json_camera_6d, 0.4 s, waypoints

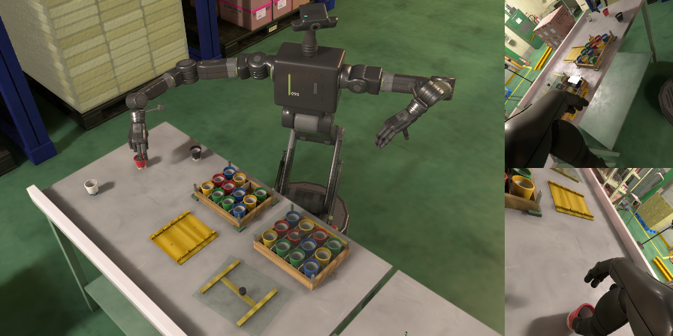R -460 -67 2089, 4 75 66, 2 66 -75, 58, tips 15 10 125, 24 83 125, 7 83 125, -10 40 66, -21 39 59. L 521 -105 1814, 4 75 66, 98 -17 13, 96, tips 15 12 123, 21 -106 124, 4 -106 125, -13 -107 122, -28 -104 102. Base. Camera 2265, -4 -75 -66
{"right": {"position": [-0.460, -0.067, 2.089], "rotation": [0.999, -0.045, -0.009, 0.023, 0.659, -0.752], "gripper": 0.058, "thumb": [0.015, 0.010, 0.125], "index": [0.024, 0.083, 0.125], "middle": [0.007, 0.083, 0.125], "ring": [-0.010, 0.040, 0.066], "little": [-0.021, 0.039, 0.059]}, "left": {"position": [0.521, -0.105, 1.814], "rotation": [-0.204, -0.642, 0.739, 0.978, -0.166, 0.126], "gripper": 0.096, "thumb": [0.015, 0.012, 0.123], "index": [0.021, -0.106, 0.124], "middle": [0.004, -0.106, 0.125], "ring": [-0.013, -0.107, 0.122], "little": [-0.028, -0.104, 0.102]}, "base": [0.000, 0.000, 0.000]}

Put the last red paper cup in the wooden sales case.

{"right": {"position": [-0.494, -0.070, 2.102], "rotation": [0.999, -0.031, -0.015, 0.010, 0.661, -0.750], "gripper": 0.058, "thumb": [0.015, 0.010, 0.125], "index": [0.024, 0.084, 0.125], "middle": [0.007, 0.083, 0.126], "ring": [-0.010, 0.041, 0.065], "little": [-0.021, 0.039, 0.059]}, "left": {"position": [0.521, -0.105, 1.814], "rotation": [-0.207, -0.645, 0.736, 0.978, -0.169, 0.126], "gripper": 0.096, "thumb": [0.015, 0.012, 0.123], "index": [0.021, -0.106, 0.124], "middle": [0.004, -0.106, 0.125], "ring": [-0.013, -0.107, 0.122], "little": [-0.028, -0.104, 0.102]}, "base": [0.000, 0.000, 0.000]}
